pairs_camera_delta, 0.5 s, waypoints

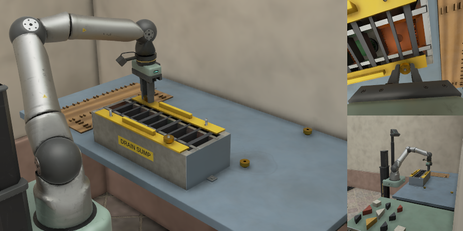R -85 -60 1694, 2 90 43, -57 -34 75, 27. Base. Camera 777, -2 -91 -42

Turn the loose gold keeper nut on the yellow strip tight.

position x=+0 y=+0 z=+0 rotation rx=+1.2 ry=+59.9 rz=+27.7 grip=-27 | base forward=+0 left=+0 turn_left=+0.0
